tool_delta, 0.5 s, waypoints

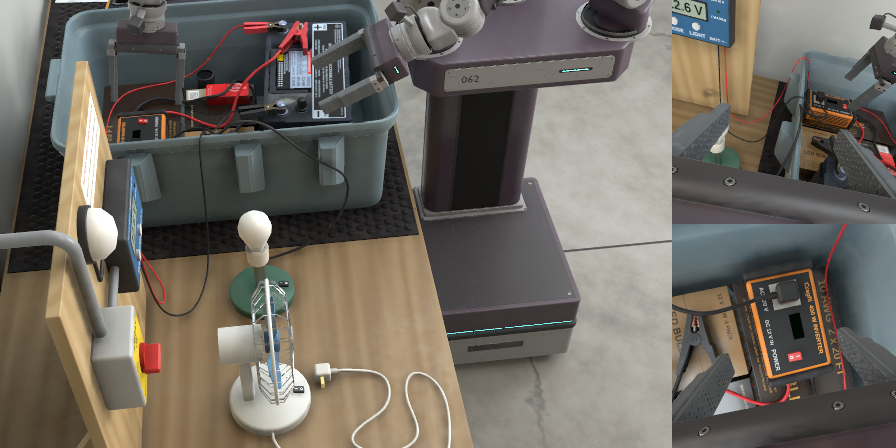R -388 1178 1471, -13 96 -25, -98 -16 -11, 110. L -39 1034 1317, -89 45 -11, -13 0 99, 110. Camera 2036, -1 72 69, 100 2 0

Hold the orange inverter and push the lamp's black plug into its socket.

R500495476501500500500 L500501499499500501500
